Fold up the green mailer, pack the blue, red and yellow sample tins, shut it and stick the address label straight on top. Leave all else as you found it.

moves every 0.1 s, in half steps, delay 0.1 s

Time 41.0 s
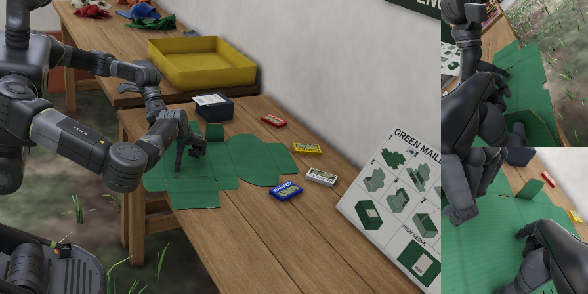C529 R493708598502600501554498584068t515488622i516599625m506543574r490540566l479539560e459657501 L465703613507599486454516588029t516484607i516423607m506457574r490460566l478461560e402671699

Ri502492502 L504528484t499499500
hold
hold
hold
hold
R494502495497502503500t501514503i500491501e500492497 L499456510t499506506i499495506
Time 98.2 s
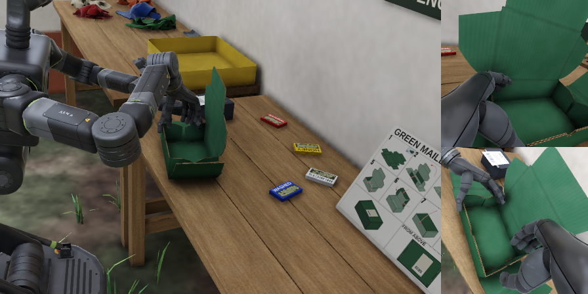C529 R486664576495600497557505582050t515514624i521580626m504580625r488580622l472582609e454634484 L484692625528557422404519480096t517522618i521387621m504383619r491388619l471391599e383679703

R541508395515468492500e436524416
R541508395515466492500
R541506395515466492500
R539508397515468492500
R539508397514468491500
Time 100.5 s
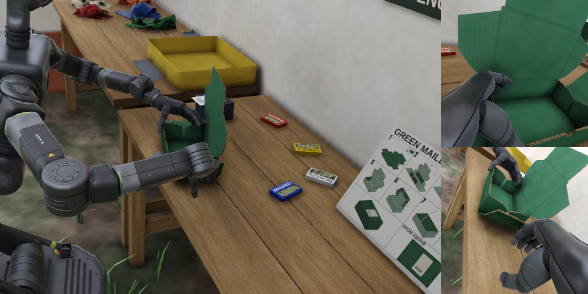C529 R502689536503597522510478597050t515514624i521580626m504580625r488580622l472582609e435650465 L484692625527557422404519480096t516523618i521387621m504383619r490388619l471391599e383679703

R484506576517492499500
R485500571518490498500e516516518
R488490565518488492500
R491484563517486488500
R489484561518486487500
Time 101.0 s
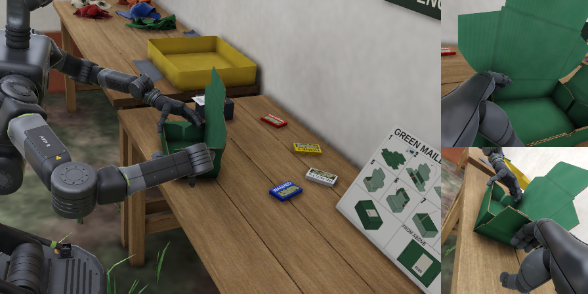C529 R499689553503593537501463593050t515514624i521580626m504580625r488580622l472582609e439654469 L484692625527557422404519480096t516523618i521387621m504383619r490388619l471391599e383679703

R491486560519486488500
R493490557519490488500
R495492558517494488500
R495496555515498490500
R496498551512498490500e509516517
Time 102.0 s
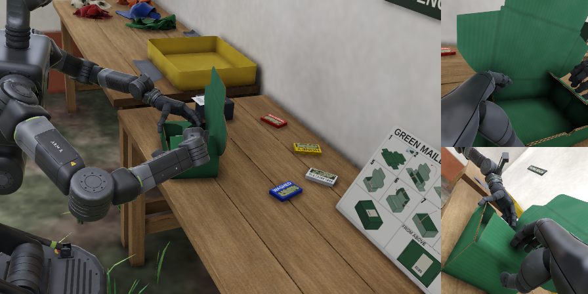C529 R497688580512584553485449585050t515514624i521579625m504579625r488580622l472582609e445662480 L484692625527557422404519480096t516523618i521387621m504383619r490388619l471391599e383679703

R503530514473500497500
R503532506469498495500i500501501
R503532500466498493500i500499500
R504530496466496493500i500497500
R503530494466496493500t500503500i500501500r500497500l500497500
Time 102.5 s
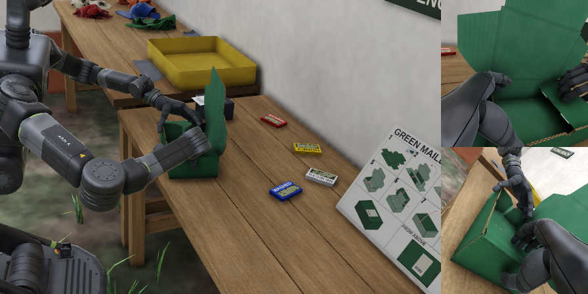C529 R498697581516594531482472594052t515514624i521582625m504580625r488580622l472582609e451657484 L484692625527557422404519480096t516523618i521387621m504383619r490388619l471391599e383679703

R504530496467498494500t500505500i500501500r500495500l500495500e523472525
R504530501470500494500r500495500l500495500
R504526504474500495500t500504500r500495500l500495500
R500522506481500496500t500503500r500500499l500495500
R499514504t500503500r500501500l500495500
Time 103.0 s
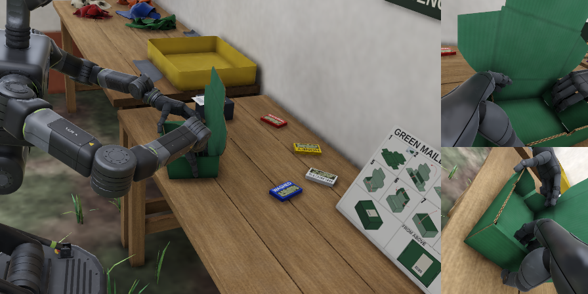C529 R499704581520598507480497598047t515519624i521583625m504580625r487575622l472575609e455652490 L484692626528557422404519480096t517523618i521387621m504383619r490388619l471391599e383679703

R497510503496500499500t499503500l500495500
R497506503t499503500l500495500
Rt500503500l500495500
R499500501t500503500l500495500
Rt500503500l500495500
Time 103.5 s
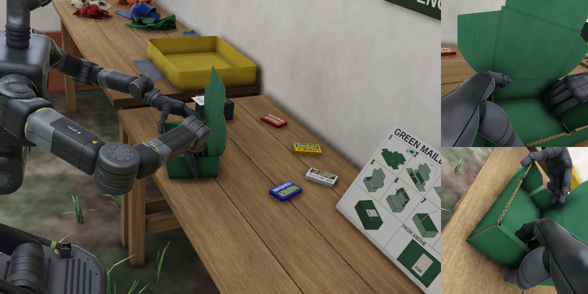C529 R499706582521598504480500598043t515523624i521583625m504580625r487577622l472567609e456653491 L484692625528557422404519480096t517523618i521387621m504383619r490388619l471391599e383679703

R500498497t500504499i499496500m500498500r500499500l501510500
Rt502518495i499489499m500494499r500497500l501512500
R501498493t503530489i499482498m500491498r500496499l501509500
R501498493t504532487i500482497m500490497r500495499l500503500
R498496496t503530488i500483497m500491498r500495499l500499500
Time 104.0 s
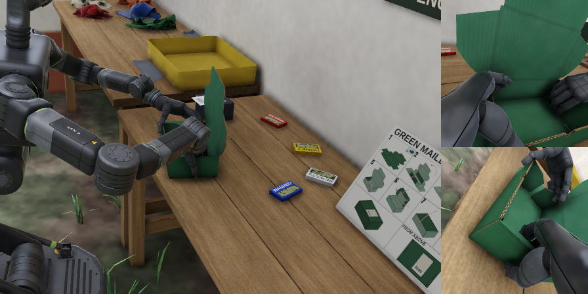C529 R499706580520598504480500598025t516534622i521574625m504574624r487573621l473577610e455653491 L484692625527557423404519480096t516523618i521387621m504383619r490388619l471391599e383679703

R499496499t503526489i500483496m500491498l499500500
R499496499i500482496m500490498r500496500
Rt503526489i500483496m500490498l500499500
Rt502525489i499484496r500497500
Rt502525489m500493499r500497500
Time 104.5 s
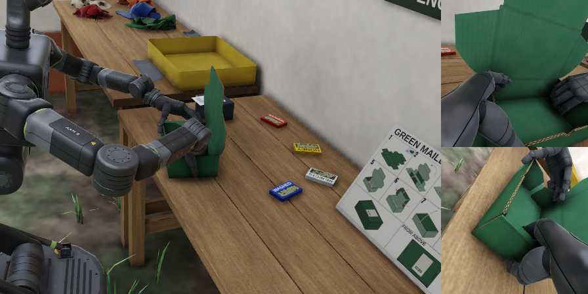C529 R500706579520598504480500598011t516540621i521567624m504567623r487568621l473576610e455653490 L484692625527557423404519480096t516523618i521387621m504383619r490388619l471391599e383679703

Rt502524489i499486496m500493498r500497500
R496494504i500487496m501493498r500497500 Ll501502501
R497494500t502521490i500487496m501493498r500497500
Rt502521490r500497500
R497496500i500487496m500493498r500497499
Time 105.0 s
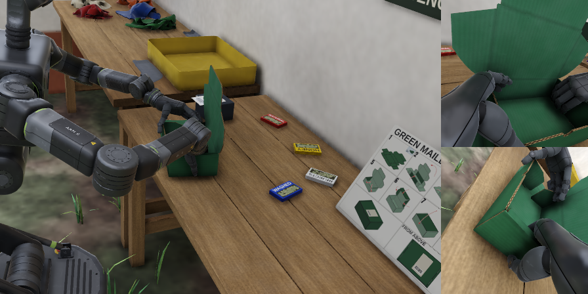C529 R500706579520598504480500598004t516544621i521563624m504564624r487564621l473576610e455653490 L484692626528557423404519480096t516523618i521387621m504383619r490388619l471391599e383679703

Rr501496499
Rt502522489i500486495m500492497
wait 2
R497498500504500484500
R494498500506500470500
R491496497509500462500
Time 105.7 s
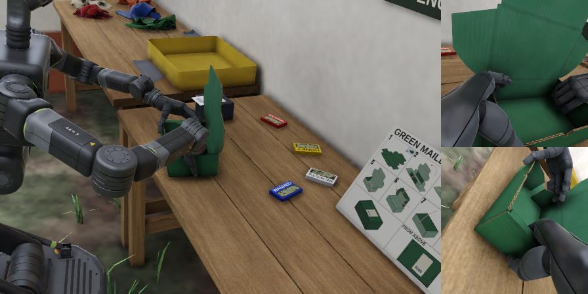C529 R500706579533594507480500598004t516544621i521562624m504563624r488564621l473576610e453653487 L484692626528557423404519480096t516523618i521387621m504383619r490388619l471391599e383679703

R493496499507500460500
R493498499509500462500
R493502499509500464500
R493506499507500466500e481512477
R494510500507498469500t500524488i499488496r500497499
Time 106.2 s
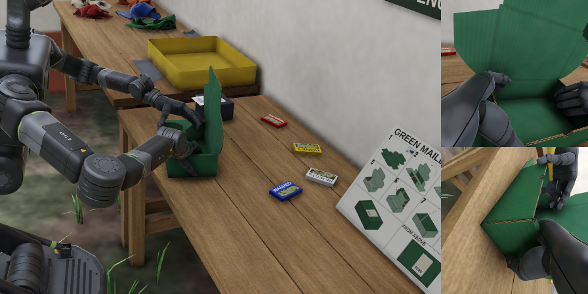C529 R499705579557582511481500598004t518542622i522561623m504562623r488563621l473576610e448655480 L484692626528557423404519480096t516523618i521387621m504383619r491388619l471391599e383679703

R496514499505498477500t499526487m500494498
Rt498527486i499490497
Rt501530484i499489496m500495499
hold
hold
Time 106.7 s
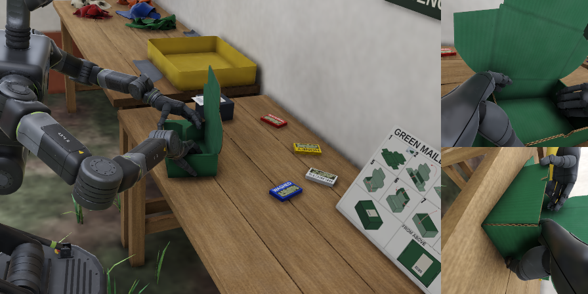C529 R499705579561579511482500598004t519541623i522560623m504560624r488561620l473576610e448655479 L484692626528557423404519480096t516523618i521387621m504383619r491388619l471391599e383679703

Lt500501500i500499499m500498499r498500500l500500501
L501506499t499506497i500492494m500493495r497494496l500494496
Lt499512492i500489492m500490492r496483488l500491492
L501500499t502511491i500488490m500490492r497487490l499487488
L500482500506502505500t498507492i500489491m500492494r496490492l499489488
L497460500513504507500t497503494m500496496r497495494l499491490
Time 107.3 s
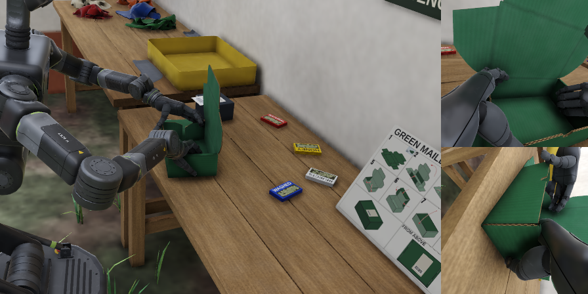C529 R499705579561578512481500598004t518541623i521560624m504561624r488562620l473576610e447655479 L483690625526559424403517481096t517536608i521372609m504371610r488373608l470377585e384679703

Rm500494498 L492444500524504509500t494502495r498494494
Rt501523489i499491497m500495498 L484444502534506513500t499501498r500497497l500499499
Rt500508497i500497499m500498499r500499500 L479446502544508514500t501500501
Rt500499500i500501500m500501500r500501500l500501500 L476448505549510515500
Rt500499500i500501500m500501500l500502500 L476454508547512514500
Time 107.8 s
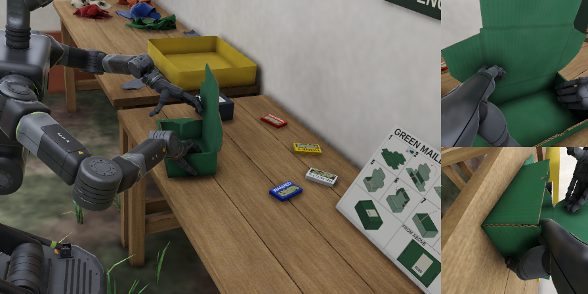C529 R499705580562577513480499598006t519540623i522561624m504562624r488562621l473576610e447655479 L479679627515581444401512490096t515537606i521370607m504370608r487369604l469375583e394666706

Rt500499500i500502500m500502500r500502500l500503500 L478460515544514511500r500500501
Rt500498500i500502500m500502500r500503500l500503500 L487478526535524503500
Rt499492500i500506500m500506500r500506500l500505500 L494492538527536495500
Rt497481500i500513501m500512501r500511501l500511499 L502506551520546491500
Rt497478500i500519501m500516501r500513501l500513498 L503510555515550487500e464484521
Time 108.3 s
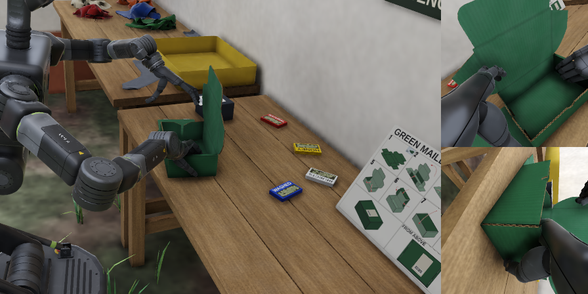C529 R499705580562577513480499598022t518531624i522568624m504568624r488569621l472583610e447656479 L476675636504594467402510517096t515537606i521370607m504370608r487369605l469375583e396657708

Rt498478500i500521501m500517501r500515501l500515496 L506512555514550485500
Rt499480501i499520501m500519501r500516501l500514495 L505514554515550484500
Rt499483500i499517500m500517500r500517500l500511495 L505514554515550484500
Ri500509500m500510500r499513500 L503514555514552485500
Rt500494500i500502500m500503500r500506499 L505514554514550485500
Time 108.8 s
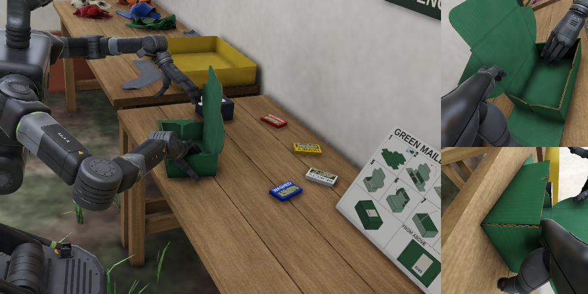C529 R499705580562577513480499598079t515502624i521597625m504595625r488594622l472603603e447656479 L477679650504597477421517558096t515537606i521370607m504370608r487369605l469375583e390656711

Ri500497500l499500500 L505514554515550487500
Rl500498501 L505514554517550485500
Rl500497502 L503512549514548485500
Rl500497502 L501506531510532490500
Rl500497502
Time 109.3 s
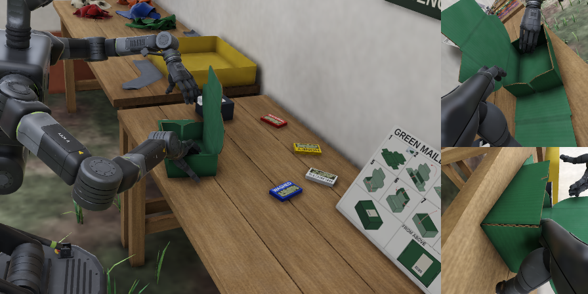C529 R499705580562577513480499598080t515499625i521594625m504594626r488595621l472601604e447656479 L478683663508599485451516586096t515537606i521370607m504370608r487369605l469375583e393657709

Rl500497502
Rl500497502
Rl500497501
Rl500498501
hold
hold
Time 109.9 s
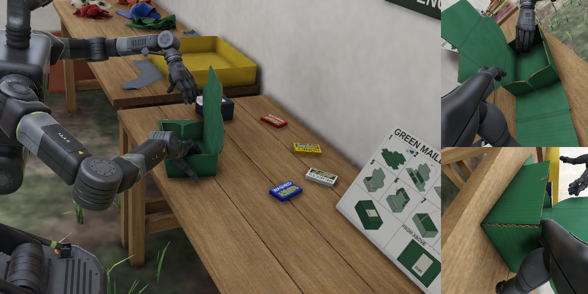C529 R499705580563577513480499598080t515499625i521594625m504594626r488595621l472596607e447656479 L478683663508599486452516586096t515537606i521370607m504370608r487369605l469375583e393657709

hold
Lt500499500i500501501m500501501
Lt500495505i498506506m500515506r500508504l500502502
Lt500488511i496515512m500558502r500546510l502521518
Lt499482514i495518513m501579478r501581488l506562518
Lt500481512i497518511m502565462r502577465l509581490
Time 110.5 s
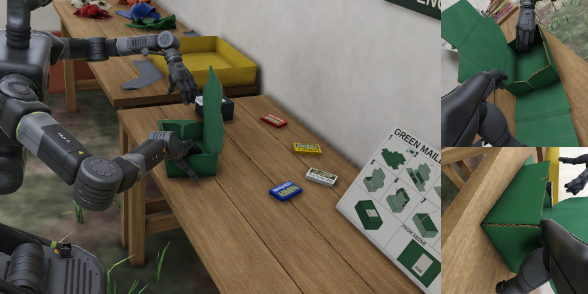C529 R499705580563577513480499598080t515499625i521594625m504594626r488595621l472596607e447656479 L478683663508599486452516586096t515523619i516385619m505439602r485435607l472416605e393657709

Lt501486507i498512506m502531467r504544456l507562460
Lt500493503i499507503r503512473l505527461
Lt500497501m501502494l501504479
Lr500501494l501500494
R497516494497500500500 L500502500t500495502i500505502l501500496
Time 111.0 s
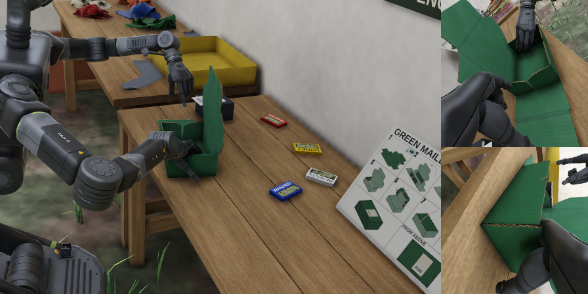C529 R499705580562577513481499598080t515499625i521594625m504594626r488595621l472596607e447656479 L478683663508599486452516586072t515512623i515394624m507456575r490460568l479461561e393657709

R496514496495500509500 L499510504t500489502i500511502r500500497
R494510500492500517500 L499518510t500485501i500511501
R496504502491500522500 L498520511i500512498
R496500504491500522500 L498520511i500511492
R495496506491500524500 L498520511i500513484
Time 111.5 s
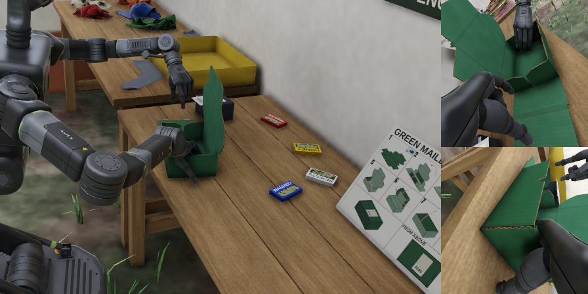C529 R498706580548587508480502598080t515499625i520594625m504594626r488595621l472596607e451653483 L478688666508599486452516586045t515495626i515415621m507456575r490460566l479461559e392659709

R493494507491502524500 L498520511t500501497i501510484
R495494509490502526500 L499520510t500496493i500503492
R495492509491500524500i501501500 L499520510t500490486i500502497
R495492509491500524500 L499518510500498500500t500489484i500501499
R496492507491502524500 L498520511t501491495i501504498m500501499r500500499
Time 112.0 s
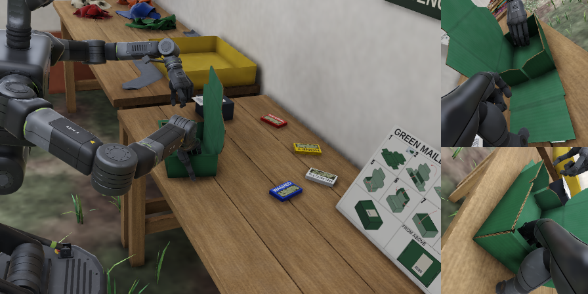C529 R496705582529596501480505598080t515499625i521594625m504594626r488595621l472596607e455651490 L478693669508599486452516586032t516486612i516422608m507456575r490460566l479461559e391660709

R496494507491502527500 L498520511t500493505i501509497m500501497r500500497l500499498
R495492509491500527500 L499520510t500501500i500499500m499500500r499500500l500499500
R493492507492500526500 L499518510t499500497i500501500m499500500e499500501
R496498504494500519500 L499518510t500502492i499495501m500500501r500500502l500500501
R497510500496502510500 L498520511
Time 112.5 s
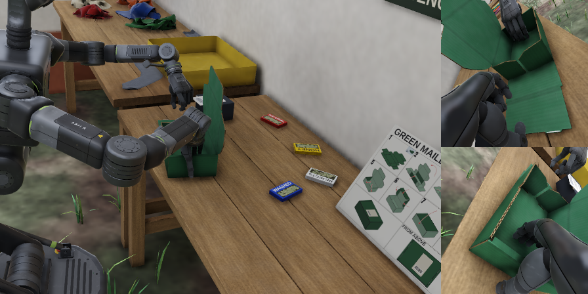C529 R494704584508599493479508597080t515499625i521595625m504594626r488595621l472596607e459650498 L478698672508599486451516586027t516483610i516425607m506457574r490460566l479460559e390661709

R497516500 L499518510
R499520499e500504503 L499520510
R500520497 L499518510500498500500
R500526497m500501500 L499520510
R498528496i499501500 L500516508
